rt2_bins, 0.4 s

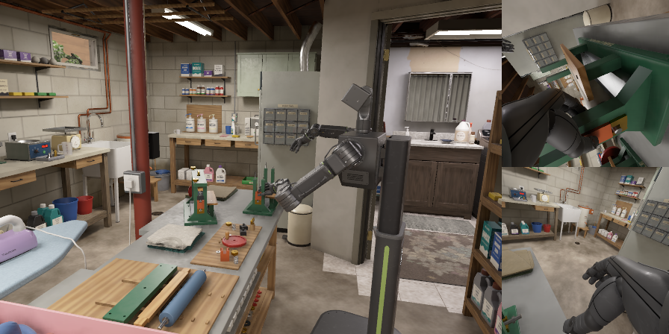R 574 -505 311, 36 31 -88, 74 -67 7, 64, tips 13 1 104, 18 77 106, 3 78 106, -10 78 102, -23 77 91. L 594 -59 117, 89 20 -41, -22 98 -1, 23, tips 12 -22 104, 18 -59 105, 4 -57 105, -10 -52 102, -23 -54 92. Base. Camera -245 1649 667, 46 -87 -20, -88 -47 2

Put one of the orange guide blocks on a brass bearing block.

0 128 128 128 128 128 128 53 128 128 128 128 128 128 128 128 128 128 128 128 128 128 128 128 128 128 128 128 128 173 127 144 133 128 116 131 128 123 130 128 127 128 128 127 128 128 128 128
